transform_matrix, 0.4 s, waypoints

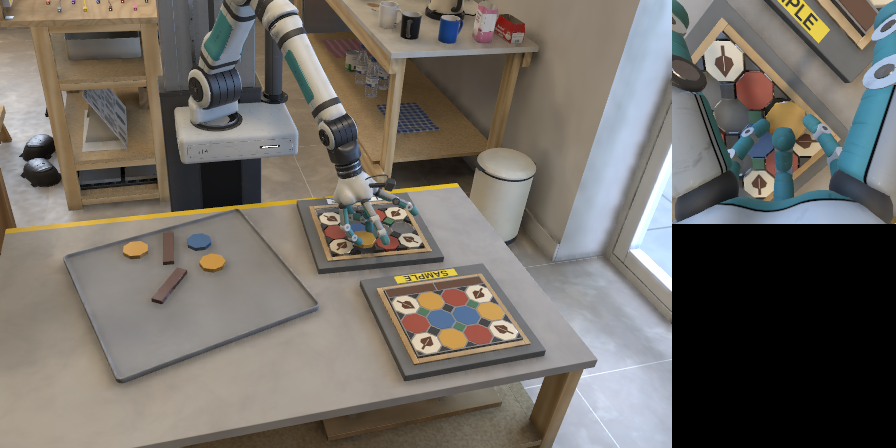R 572 290 70, 30 26 -92, -15 -94 -32, 99, tips 0 -119 127, 111 -36 130, 22 24 150, 12 -17 93, -29 -5 148. Base. Camera 1738 -170 969, -78 25 -58, 27 96 6
matrix: 0.941 -0.154 0.301 0.572 -0.237 -0.936 0.261 0.290 0.241 -0.317 -0.917 0.070; gripper: 0.099; thumb: 0.000 -0.119 0.127; index: 0.111 -0.036 0.130; middle: 0.022 0.024 0.150; ring: 0.012 -0.017 0.093; little: -0.029 -0.005 0.148
base: 0.000 0.000 0.000

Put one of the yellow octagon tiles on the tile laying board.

matrix: 0.942 -0.151 0.299 0.570 -0.235 -0.935 0.266 0.295 0.240 -0.321 -0.916 0.065; gripper: 0.084; thumb: 0.000 -0.118 0.127; index: 0.112 -0.036 0.129; middle: 0.011 0.016 0.145; little: -0.015 0.001 0.141
